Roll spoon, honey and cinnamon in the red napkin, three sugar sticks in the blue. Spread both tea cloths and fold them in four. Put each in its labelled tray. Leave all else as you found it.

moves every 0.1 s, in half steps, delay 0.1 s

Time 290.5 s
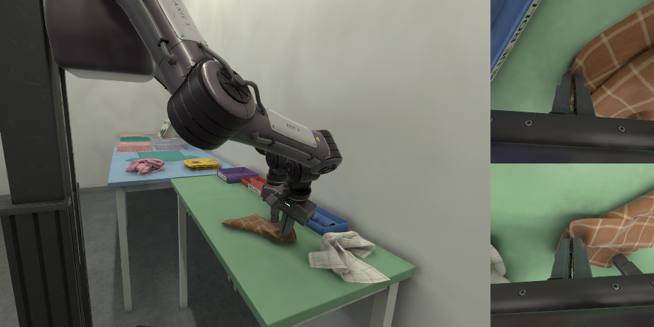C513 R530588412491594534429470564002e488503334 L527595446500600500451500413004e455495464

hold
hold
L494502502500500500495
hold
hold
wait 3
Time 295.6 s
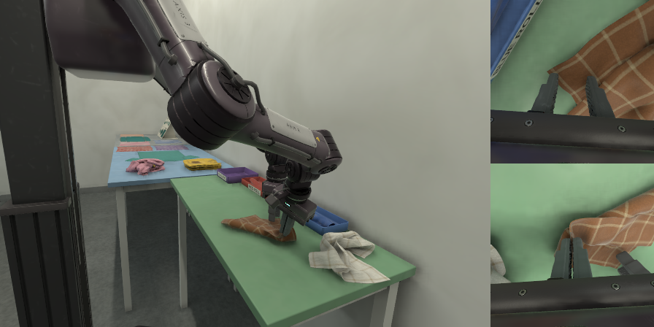C513 R530588412491594534429470564002e488503334 L527592446500600500452500413034e453497466

hold
hold
R498498500502498502500 L498498498500488500506
R498500500506498504500 L502500494500476500513
R498500500508500504500 L502502492500472500500
R496498500510500504500 L502500494500472500520
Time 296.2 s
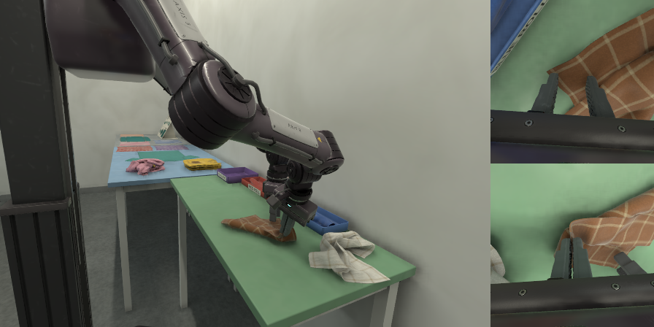C513 R530588412489592537429467562002e488503334 L528593445500600500462500407041e454496464

R496496502510500504500 L500500496500472500500
R496498502508498502500 L500502496500474500500
L498504498500482500500
L498502500500492498500
R498498500 L498502500500496498500
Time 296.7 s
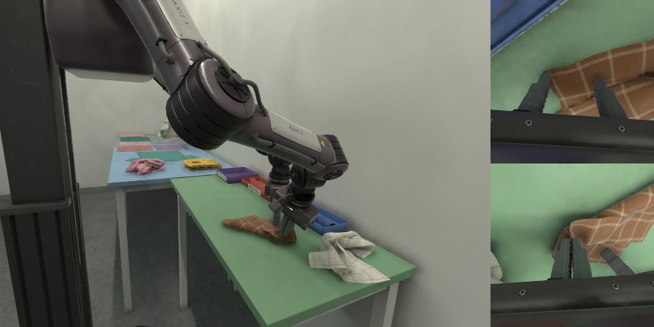C513 R530588412487590542430462560002e488503334 L529594444500600500483500401055e454496462

L496504500
L496504500500498500500
L496502500
hold
L496500502
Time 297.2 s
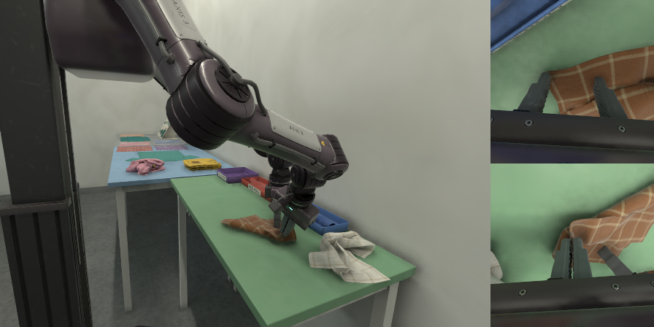C513 R530588412487590542430462560002e488503334 L529595444500600501485500401054e455496461

hold
hold
L496500502500500500497
hold
hold
hold
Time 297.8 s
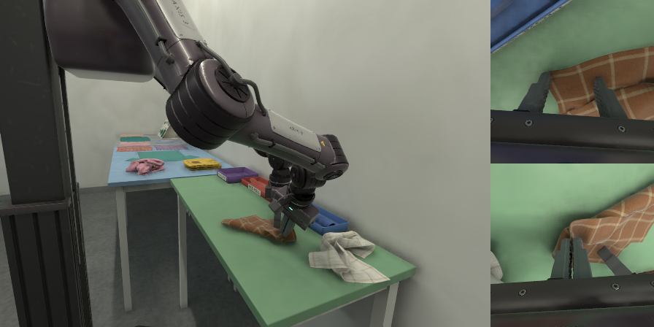C513 R530588412487590542430462560002e488503334 L529595444500600500485500401052e455495461

hold
hold
L494500502500498500495
hold
hold
hold
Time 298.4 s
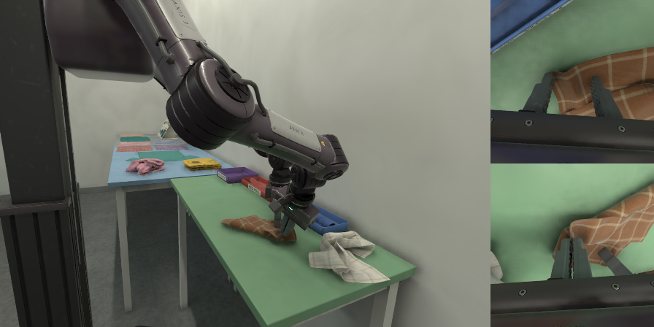C513 R530588412487590542430462560002e488503334 L529595444500600500486500401047e455495461

L494500502500500500495
hold
L494500502500500500495
hold
L494500502500500500496
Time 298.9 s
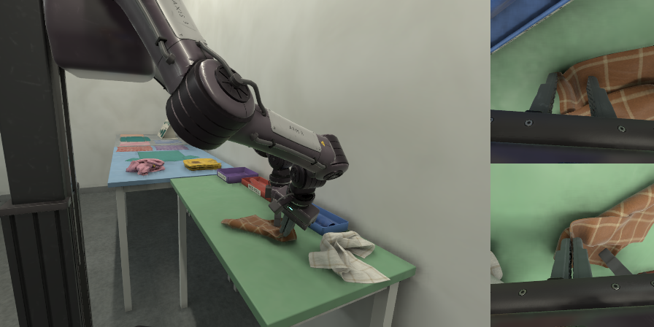C513 R530588412487590542430462560002e488503334 L529595444500600500486500401037e455495461

hold
L494500502500500500497
hold
L494500502500500500497
hold
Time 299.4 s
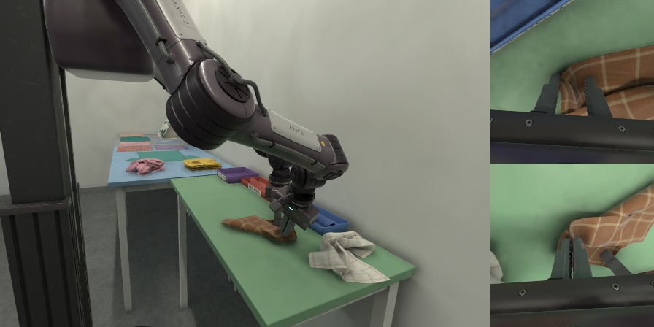C513 R530588412487590542430462560002e488503334 L529595444500600500486500401028e455495461

L494500502500500500496
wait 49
L494500502500500500495
hold
hold
hold
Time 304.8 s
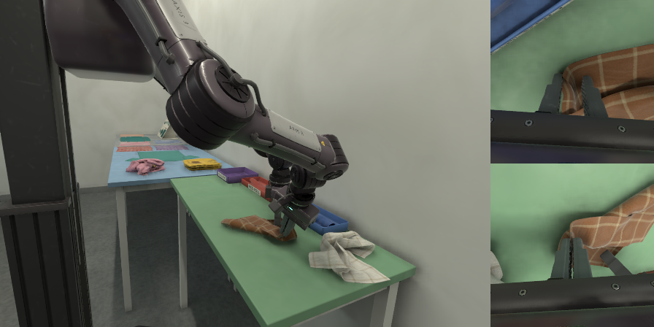C513 R530588412487590542430462560002e488503334 L529595444500600500486500401019e455495461

L494500502500500500495
hold
L494500502500500500495
hold
L494500502500500500497
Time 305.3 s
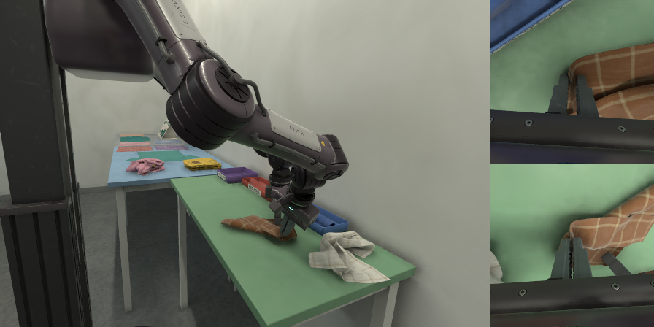C513 R530588412487590542430462560002e488503334 L529595444500600501486501401009e455495461

hold
hold
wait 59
R496492514498500500500 L480486518
R492486526496500498500 L466472534498498500500
R488482530494500498500 L462464540498496500495
